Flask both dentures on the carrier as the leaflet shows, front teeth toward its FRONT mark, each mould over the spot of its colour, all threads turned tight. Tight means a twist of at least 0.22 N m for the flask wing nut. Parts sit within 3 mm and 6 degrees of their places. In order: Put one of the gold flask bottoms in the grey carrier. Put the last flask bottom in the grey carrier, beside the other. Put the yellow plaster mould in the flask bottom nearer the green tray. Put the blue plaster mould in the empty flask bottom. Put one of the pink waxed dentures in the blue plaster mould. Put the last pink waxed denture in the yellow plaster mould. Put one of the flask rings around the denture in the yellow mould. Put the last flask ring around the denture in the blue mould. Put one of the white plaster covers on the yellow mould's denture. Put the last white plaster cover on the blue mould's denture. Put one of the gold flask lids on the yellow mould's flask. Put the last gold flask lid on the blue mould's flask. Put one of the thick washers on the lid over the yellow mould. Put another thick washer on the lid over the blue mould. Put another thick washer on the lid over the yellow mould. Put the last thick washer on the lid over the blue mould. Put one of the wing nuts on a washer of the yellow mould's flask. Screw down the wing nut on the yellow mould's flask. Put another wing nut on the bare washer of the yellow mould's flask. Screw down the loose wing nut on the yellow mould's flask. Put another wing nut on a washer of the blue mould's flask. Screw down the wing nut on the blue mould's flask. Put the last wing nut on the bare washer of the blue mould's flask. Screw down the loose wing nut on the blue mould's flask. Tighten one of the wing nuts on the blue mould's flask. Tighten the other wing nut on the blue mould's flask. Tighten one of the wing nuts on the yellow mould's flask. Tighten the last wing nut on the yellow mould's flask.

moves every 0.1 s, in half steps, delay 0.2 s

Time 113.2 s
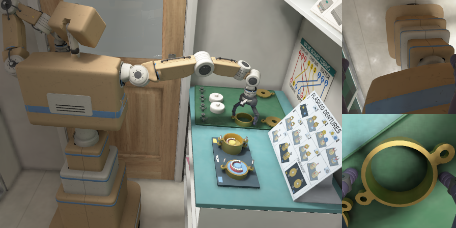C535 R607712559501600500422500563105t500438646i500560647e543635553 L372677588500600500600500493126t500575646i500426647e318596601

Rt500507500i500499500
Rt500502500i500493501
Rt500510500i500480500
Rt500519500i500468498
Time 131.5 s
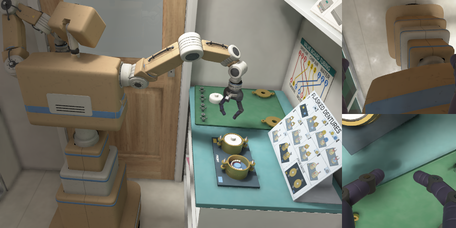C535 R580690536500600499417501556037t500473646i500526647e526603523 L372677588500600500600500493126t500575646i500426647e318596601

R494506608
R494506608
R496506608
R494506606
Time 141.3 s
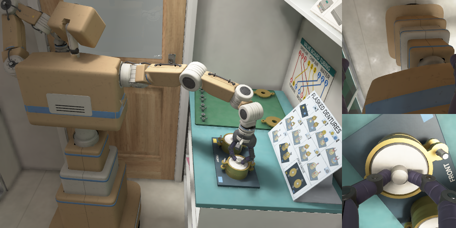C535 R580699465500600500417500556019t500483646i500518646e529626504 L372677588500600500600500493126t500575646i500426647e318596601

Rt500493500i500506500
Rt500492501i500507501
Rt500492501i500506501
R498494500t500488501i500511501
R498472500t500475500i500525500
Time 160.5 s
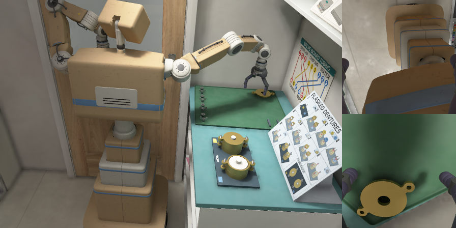C535 R636702621500600500422500563106t500439646i500561647e581623589 L422677607500600500600500494126t500575646i500426647e364595617

B519472500
B512482500
hold
hold
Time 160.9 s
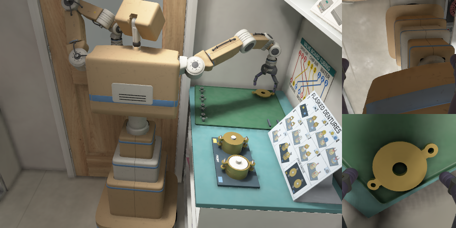C535 R651702629499600500422500563106t500438646i500561647e597622598 L437677616500600500600500494126t500575646i500426647e380595627

hold
hold
hold
hold
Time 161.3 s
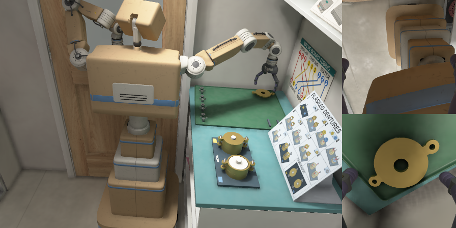C535 R652702629500600500422500563106t500439646i500561647e599622600 L437677616500600500600500494126t500575646i500426647e382595628

hold
hold
R494514500
R495534505
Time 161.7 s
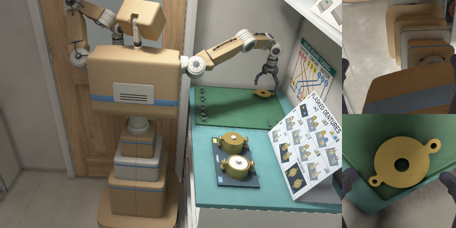C535 R652702630500600500422500563106t500439646i500561647e599623600 L438677616500600500600500494126t500575646i500426647e383595628

R495542505
R495538503
R496526499
R497516497502498499500
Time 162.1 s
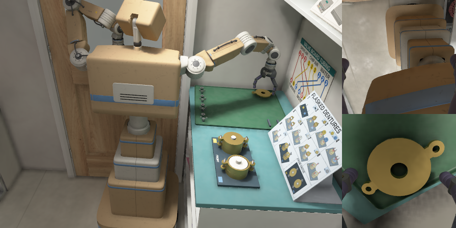C535 R651710631500600500422500563106t500439646i500561647e600626600 L438677616500600500600500494126t500575646i500426647e383595628

R497508497
hold
R499496498
Rt500506500i500495500
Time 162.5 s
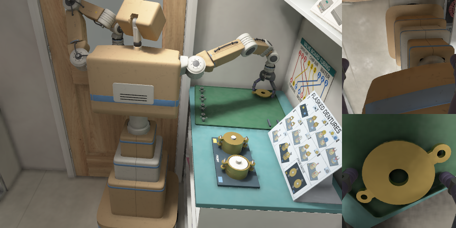C535 R651714631500600500422500562106t500439646i500561647e601628600 L437677616500600500600500494126t500575646i500426647e383595628

Rt500513500i500488500
hold
Rt500499500i500498500
Rt500503501i500491501
Rt500511500i500480500
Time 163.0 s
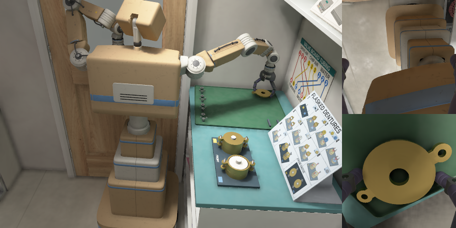C535 R651713631500600500422500562087t500448646i500552647e601628600 L438677616500600500600500494126t500575646i500426647e383595628

R497494497t500519499i500472498
R497488497
R497480497t500520498i500471496
R496468499
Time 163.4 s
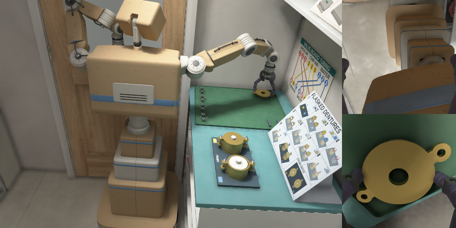C535 R651713631500600501422500562085t500449647i500550647e601628600 L437677616500600500600500494126t500575646i500426647e383595628

R497462497
R497458497
R497460497
R497472497
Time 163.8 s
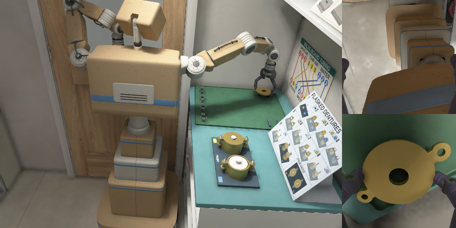C535 R651709631500600501422500562084t500449646i500550647e600626599 L438677616500600500600500494126t500575646i500426647e383595628

R496486499
hold
hold
hold
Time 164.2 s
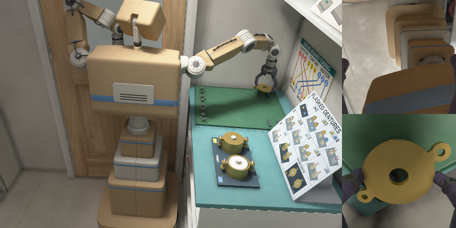C535 R651704631500600501422500562084t500449646i500550647e599624600 L438677616500600500600500494126t500575646i500426647e383595628

B496504500
B490511500
B482518500
B475526500
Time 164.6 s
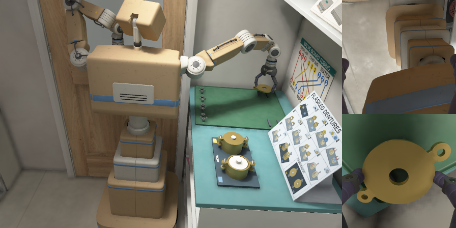C535 R650705630500600500422500562084t500449646i500550647e597623598 L436677615500600500600500494126t500575646i500426647e380595626

B468534499
B462540499
B458544499
B455547500
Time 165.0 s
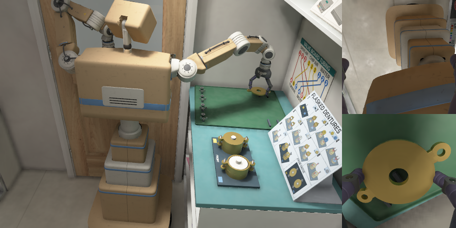C535 R635704617500600500422500563084t500449646i500550647e583623586 L421677602500600500600500493126t500575646i500426647e366595614

B453549500
B451551499
B452550499
B454549500
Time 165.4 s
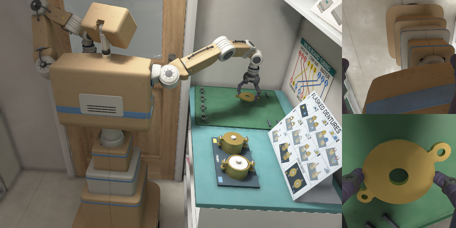C535 R614704599500600500422500563084t500449646i500550647e562623568 L400677584500600500600500493126t500575646i500426647e345595597

B457545500
B462540499
B467535499
B474527500
